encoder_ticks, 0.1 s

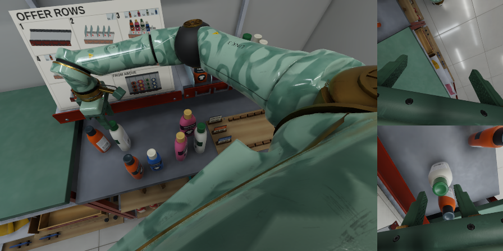R joints 81 14 -92 71 -129 98 152, 519 -61 991, 0 1 -100, -83 56 1, 48. L joints 168 67 -131 108 -113 142 -173, 325 379 1350, 1 1 -100, -43 90 0, 110. Torso joints 430. Base. Head -41 56. Camera 91 -46 1455, 42 -36 -83, -66 -75 0
2974,2205,1004,2856,578,3164,3778,48,3959,2807,554,3281,764,3667,82,110,430,0,0,2048,1580,2691

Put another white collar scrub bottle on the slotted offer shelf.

2963,2202,1003,2847,575,3154,3778,48,3959,2807,554,3281,764,3667,82,110,430,0,0,2048,1581,2691
